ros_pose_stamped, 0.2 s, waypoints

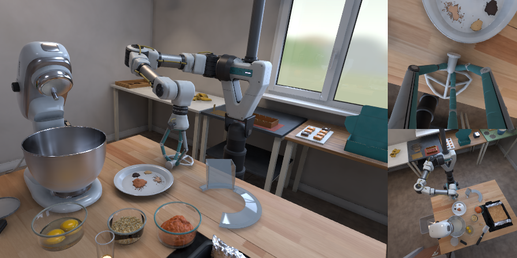R 450 -42 18, 9 0 -100, -16 -99 -2, 17, tips 0 -20 198, 9 8 197, -10 8 198. Base. Camera 1115 559 493, -74 -57 -34, -63 77 8
pose: {position: {x: 0.4502, y: -0.0423, z: 0.0180}, orientation: {x: -0.996, y: 0.081, z: -0.045, w: 0.006}}
gripper: {position: 0.0171}
thumb: {thumb_x: 0.0000, thumb_y: -0.0196, thumb_z: 0.1984}
index: {index_x: 0.0093, index_y: 0.0082, index_z: 0.1970}
middle: {middle_x: -0.0099, middle_y: 0.0081, middle_z: 0.1979}
base: {forward: 0.0000, left: 0.0000, turn_left: 0.000}

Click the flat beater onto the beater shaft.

pose: {position: {x: 0.4497, y: -0.0421, z: 0.0339}, orientation: {x: -0.996, y: 0.081, z: -0.045, w: 0.006}}
gripper: {position: 0.0148}
thumb: {thumb_x: 0.0000, thumb_y: 0.0083, thumb_z: 0.1874}
index: {index_x: -0.0096, index_y: -0.0124, index_z: 0.1868}
middle: {middle_x: 0.0114, middle_y: -0.0143, middle_z: 0.1849}
base: {forward: 0.0000, left: 0.0001, turn_left: 0.000}
